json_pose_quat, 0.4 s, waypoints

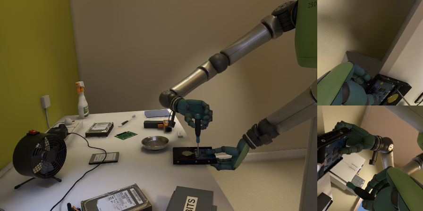R 578 -12 135, 33 93 -14, -94 33 -6, 13, tips 14 31 126, 21 59 125, 4 58 124, -12 66 122, -27 70 109. L 527 -25 4, 84 -54 -6, -4 -18 98, 10, tips 16 -30 126, 22 -57 124, 4 -54 121, -12 -53 120, -28 -62 109. Camera 878 607 373, -25 -94 -24, -96 27 -4
{"right": {"position": [0.578, -0.012, 0.135], "rotation": [0.548, -0.455, 0.602, 0.361], "gripper": 0.013, "thumb": [0.014, 0.031, 0.126], "index": [0.021, 0.059, 0.125], "middle": [0.004, 0.058, 0.124], "ring": [-0.012, 0.066, 0.122], "little": [-0.027, 0.070, 0.109]}, "left": {"position": [0.527, -0.025, 0.004], "rotation": [0.570, 0.667, 0.292, 0.380], "gripper": 0.010, "thumb": [0.016, -0.030, 0.126], "index": [0.022, -0.057, 0.124], "middle": [0.004, -0.054, 0.121], "ring": [-0.012, -0.053, 0.120], "little": [-0.028, -0.062, 0.109]}}

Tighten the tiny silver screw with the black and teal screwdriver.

{"right": {"position": [0.576, -0.013, 0.131], "rotation": [0.584, -0.388, 0.647, 0.301], "gripper": 0.000, "thumb": [0.016, 0.059, 0.116], "index": [0.021, 0.045, 0.119], "middle": [0.005, 0.046, 0.118], "ring": [-0.012, 0.065, 0.122]}, "left": {"position": [0.527, -0.024, 0.002], "rotation": [0.569, 0.667, 0.293, 0.381], "gripper": 0.000, "thumb": [0.015, -0.052, 0.119], "index": [0.021, -0.047, 0.120], "middle": [0.005, -0.050, 0.119], "little": [-0.027, -0.063, 0.109]}}
